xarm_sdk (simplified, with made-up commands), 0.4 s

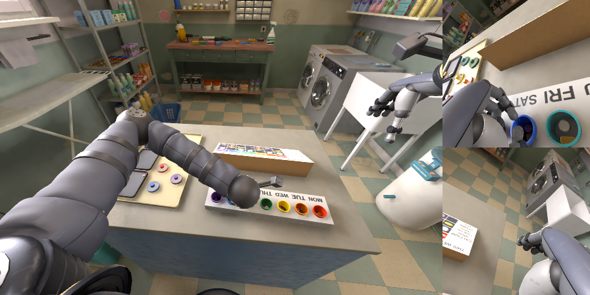R 568 -222 339, 0 0 -100, 100 0 0, 96, tips 15 -12 123, 21 106 124, 4 106 125, -13 107 122, -28 104 102. L 431 99 44, 0 0 -100, -81 -59 0, 3, tips 18 -33 106, 18 -58 107, 7 -45 63, -10 -43 56, -22 -42 51. Base. Head 20 42. Camera 129 28 558, 70 25 -67, 34 -94 0
right.set_servo_cartesian([567.7, -221.8, 339.1, -179.9, 0.0, 90.0])
right.set_gripper_position(850)
right.move_thumb(14.9, -12.0, 123.1)
right.move_index(21.1, 105.6, 124.2)
right.move_middle(3.9, 106.3, 125.3)
right.move_ring(-12.5, 106.7, 121.6)
right.move_little(-28.2, 104.4, 102.2)
left.set_servo_cartesian([430.7, 98.7, 43.7, 179.8, 0.0, -54.1])
left.set_gripper_position(28)
left.move_thumb(17.6, -33.4, 106.4)
left.move_index(18.5, -58.0, 107.5)
left.move_middle(6.6, -45.1, 63.4)
left.move_ring(-10.5, -43.0, 56.1)
left.move_little(-21.8, -41.7, 51.4)
base.move(0.0, 0.0, 0.0)
head.move(19.9, 42.2)

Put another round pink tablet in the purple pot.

right.set_servo_cartesian([567.6, -221.7, 339.2, -179.9, 0.0, 90.0])
left.set_servo_cartesian([427.5, 150.1, 65.4, 179.8, 0.0, -54.1])
left.set_gripper_position(95)
left.move_thumb(17.6, -28.4, 106.4)
left.move_index(17.5, -65.0, 107.5)
left.move_middle(6.6, -42.8, 72.0)
left.move_ring(-10.4, -40.5, 62.5)
left.move_little(-20.9, -39.5, 56.7)
base.move(0.1, 0.0, 0.0)
